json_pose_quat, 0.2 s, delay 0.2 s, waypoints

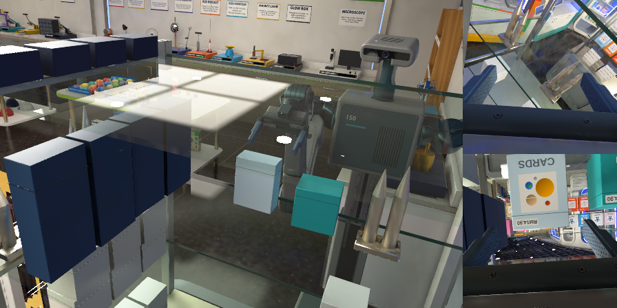R 651 -209 133, 91 -1 -42, 1 100 0, 110. L 503 695 274, 81 47 -36, 59 -69 42, 110. Camera 1505 61 486, -84 -38 -40, -43 90 5
{"right": {"position": [0.651, -0.209, 0.133], "rotation": [0.539, 0.004, 0.842, -0.005], "gripper": 0.110}, "left": {"position": [0.503, 0.695, 0.274], "rotation": [0.015, -0.724, -0.395, -0.565], "gripper": 0.110}}

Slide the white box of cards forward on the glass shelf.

{"right": {"position": [0.620, -0.207, 0.147], "rotation": [0.573, 0.011, 0.820, -0.018]}, "left": {"position": [0.504, 0.695, 0.274]}}
